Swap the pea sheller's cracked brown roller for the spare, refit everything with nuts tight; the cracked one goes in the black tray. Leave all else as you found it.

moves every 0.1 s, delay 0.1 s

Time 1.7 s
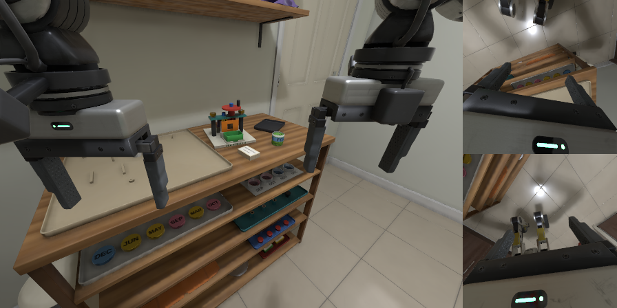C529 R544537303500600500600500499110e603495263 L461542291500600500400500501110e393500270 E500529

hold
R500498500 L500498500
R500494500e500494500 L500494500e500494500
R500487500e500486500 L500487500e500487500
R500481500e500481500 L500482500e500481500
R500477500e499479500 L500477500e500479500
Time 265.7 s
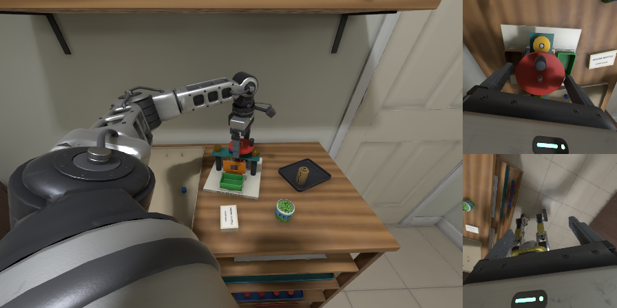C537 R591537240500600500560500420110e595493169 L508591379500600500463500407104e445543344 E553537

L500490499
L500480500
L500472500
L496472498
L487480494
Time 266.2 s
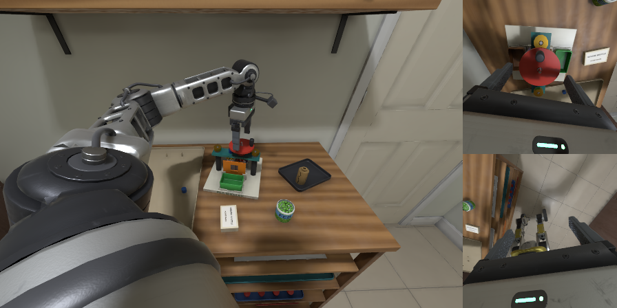C537 R591537240500600500560500420110e595493169 L508582379500600501463500407104e446541345 E553537

L475492489499499500500
L463503484499498500500
L456510482500497500460
L455515481500498500460
L456519481500498500460
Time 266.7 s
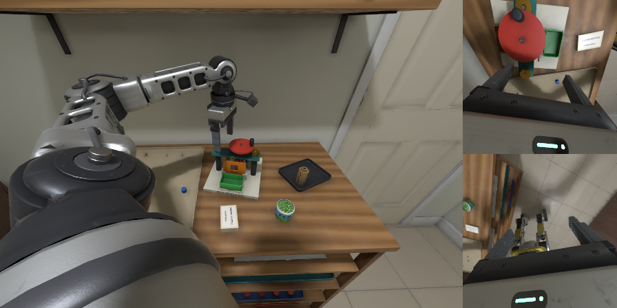C537 R590536240500600500560500420110e595493169 L490581372500600501466500406084e430535338 E553537

L457521481500498500460
L458524482499498500467e471478470
L460527483499497500500
L463531484500497500500
L466535485500498500500
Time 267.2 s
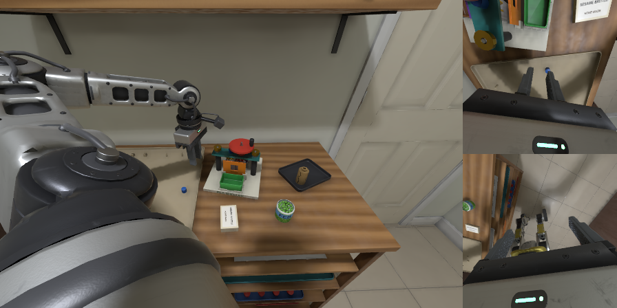C537 R591537240500600500560500420110e595493169 L470593363500600500470500405027e412522322 E553537

L472537488500498500500
L480538492
L489534495
L496526498
L499517500
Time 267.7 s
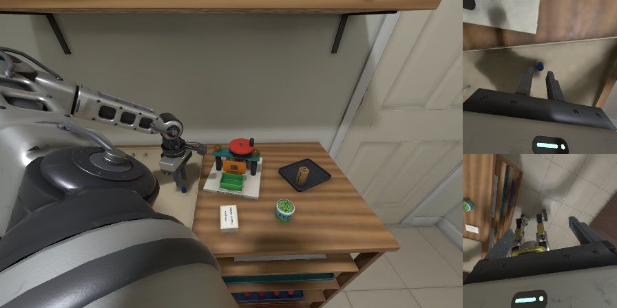C537 R591536240500600500560500420110e595493169 L456614357500600500472500404027e410518318 E553537

L500510500
L500505500
hold
hold
hold
L501506500
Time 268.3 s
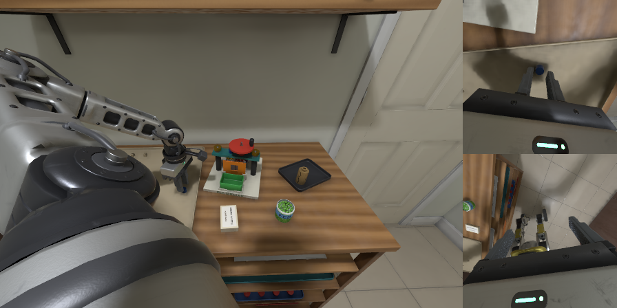C537 R591537240500600500560500420110e595493169 L456618357500600500472500404027e411519320 E553537

L501512500
L500512500
L500509501
L500505500
L500503500
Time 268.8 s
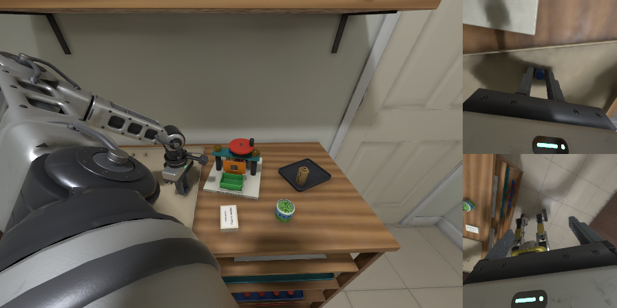C537 R591536240500600500560500420110e595493169 L456622357500600500472500404027e413521323 E553537

hold
hold
L500500500500499500473
hold
L500500500500500500500
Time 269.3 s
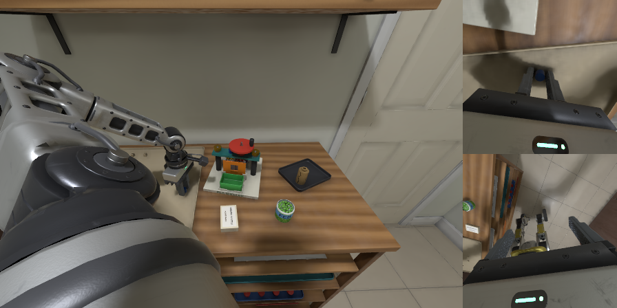C537 R591537240500600500560500420110e595493169 L456623357500600500473500404017e413521323 E553537

hold
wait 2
L500498500
L500496500
L500492500e497500496
L501486500e493499492
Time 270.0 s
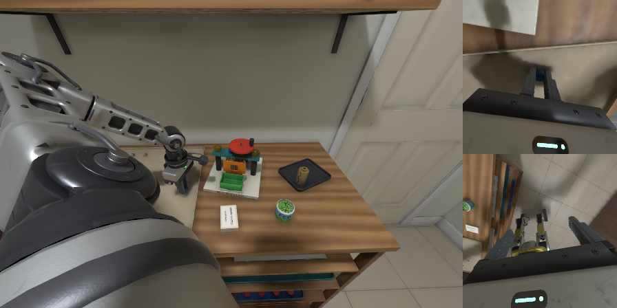C537 R591537240500600500560500420110e595493169 L456622357500600500473500404017e413521323 E553537

L506473502
L513461505
L522457509
L529458513
L535462516
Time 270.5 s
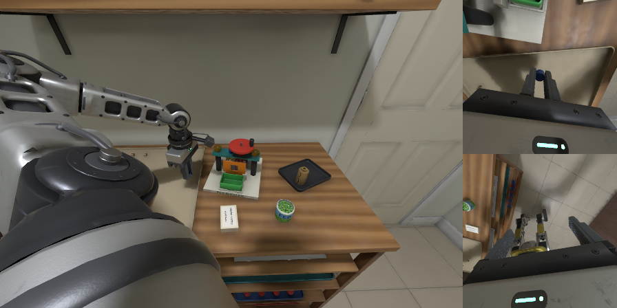C537 R591537240500600500560500420110e595493169 L464604360500600500473500404017e410520319 E553537

L539466517
L541469518
L542471518
L544474519
L545477519
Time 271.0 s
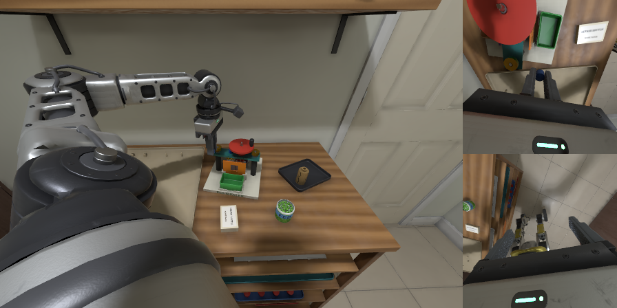C537 R591537240500600500560500420110e595493169 L485586369500600500473500404017e421529332 E553537

L544481519
L541486518
L533495514
L523504510
L512509505
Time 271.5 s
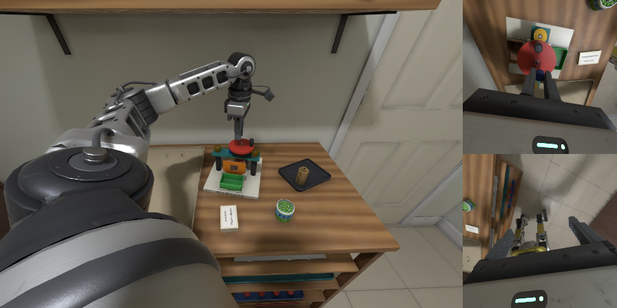C537 R591537240500600500560500420110e595493169 L506579378500600500473500404017e443540344 E553537

L504511502e500499500
L500509500
L499505500
hold
hold
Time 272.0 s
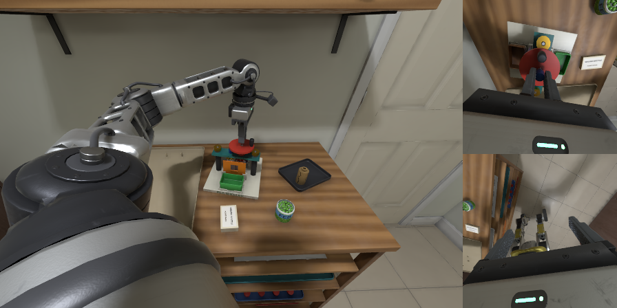C537 R591537240500600500560500420110e595493169 L508583379500600500473500404017e446541345 E553537

L500500500
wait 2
L500503500
L499505500
L499506500
L500506500
L500506500
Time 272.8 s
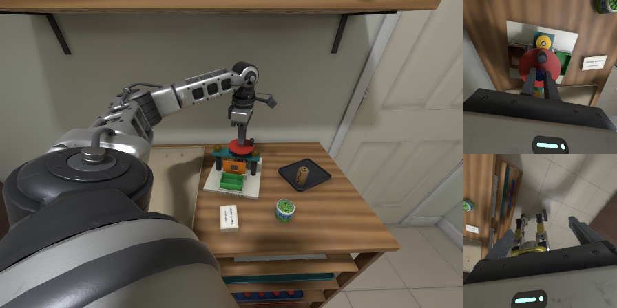C537 R591537240500600500560500420110e595493169 L508585379500600500473500404017e445541345 E553537

L500505500
L500504500
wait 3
L500504500
L500507500
L500509500
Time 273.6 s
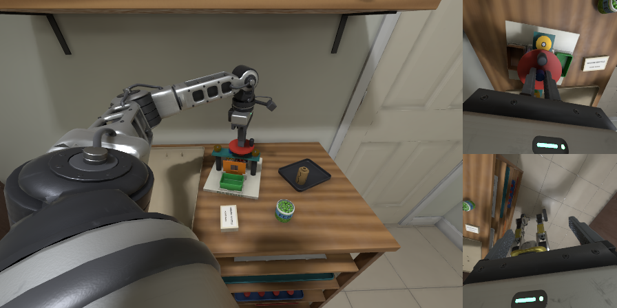C537 R591537240500600500560500420110e595493169 L508587379500600500473500404017e445542345 E553537

L500512500
L500514500
L500515500
L500516500
L499514499
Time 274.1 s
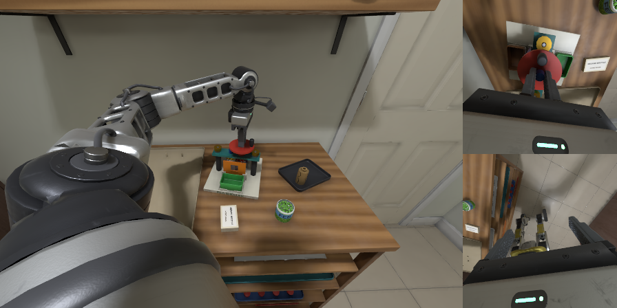C537 R591537240500600500560500420110e595493170 L508587380501600501473501404017e445542345 E553537

L499511499
L499507499
L500503499
L500500499
hold
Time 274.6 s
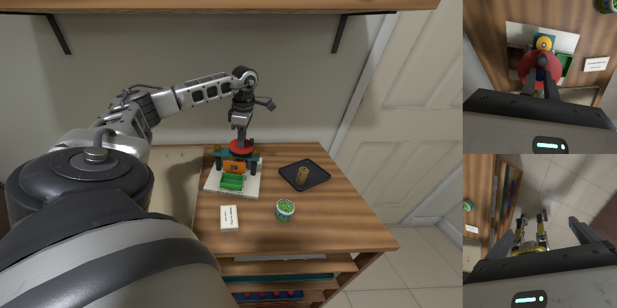C537 R591537240500600500560500420110e595493169 L508587379500600501473501404017e445542345 E553537

L500499499
hold
hold
L499499499499500500510
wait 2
L501500500500500500500
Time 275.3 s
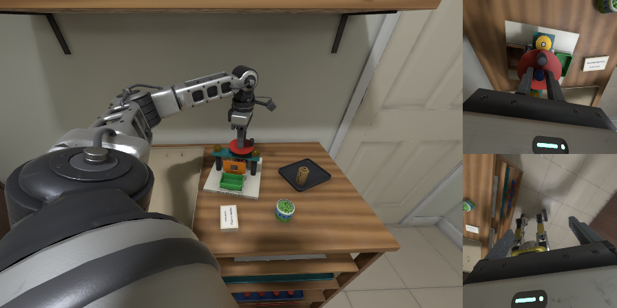C537 R591536240500600500560500420110e595493169 L508587379500600500473500404027e445542344 E553537

L501498501
L500494501
L500487500
L500481499
L500478493
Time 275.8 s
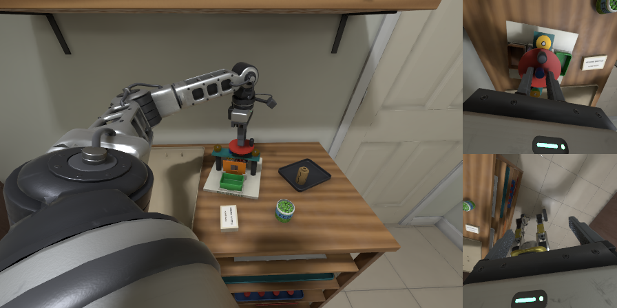C537 R591537240500600500560500420110e595493169 L508585379500600500473500404027e446541345 E553537

L501478482
L502481468
L502484456
L502489453500500500533
L502495458
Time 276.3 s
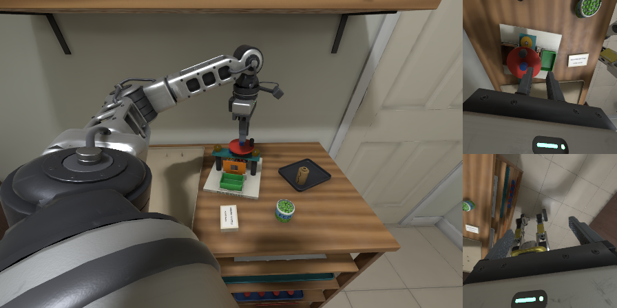C537 R591537240500600500560500420110e595493169 L509573366500600500473500404027e443539344 E553537

L502501469
L501505481
L500505491
L500503497
hold
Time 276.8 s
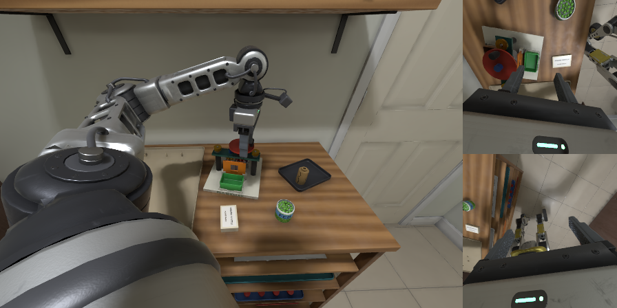C537 R591537240500600500560500420110e595493169 L509573352500600501473501404060e440538343 E553537

hold
hold
hold
hold
hold
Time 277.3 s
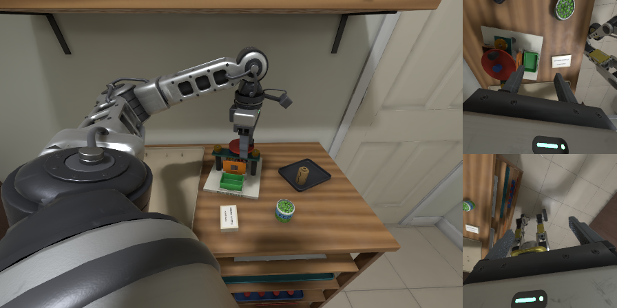C537 R591537240500600500560500420110e595493169 L509573352500600500473500404060e440538343 E553537

hold
hold
hold
hold
hold
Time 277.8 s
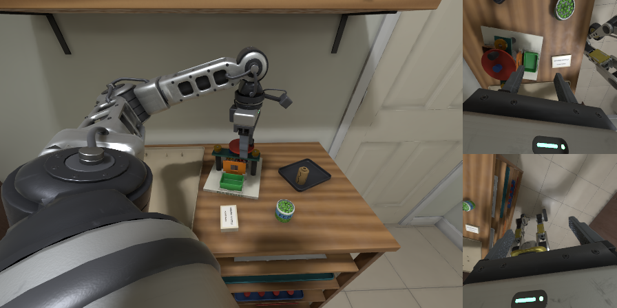C537 R591537240500600500560500420110e595493169 L509573352500600500473500404060e440538343 E553537

done
